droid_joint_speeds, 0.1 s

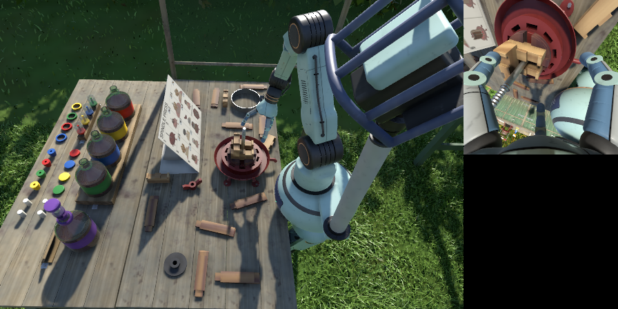R joints 72 22 133 39 43 94, 160 -269 203, 26 28 -92, -92 35 -15, 135, tips 0 -76 147, 65 37 147, -65 37 147. Torso joints 300. Base. Camera 290 618 1165, -1 -61 -79, -100 -2 3

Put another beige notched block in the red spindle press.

[0.21, 0.09, 0.15, 0.44, -0.34, 0.38, 0.06, 0.000, 0.000, 0.000, 0.000, 0.000, 0.000, 0.000, 0.000, 0.000, 0.000, 0.000, 0.000, 0.00]
